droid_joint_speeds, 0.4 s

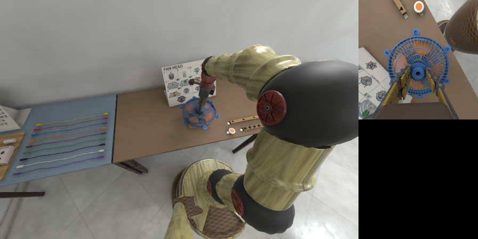R joints 4 -9 29 104 1 55 114, 483 -25 189, 1 1 -100, -88 47 -1, 47. Torso joints 116. Base. Camera 42 181 792, 51 -8 -86, -15 -99 0

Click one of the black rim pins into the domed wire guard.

[0.02, -0.02, -0.04, -0.02, 0.02, 0.08, -0.03, 0.76, 0.000, 0.000, 0.000, 0.000]
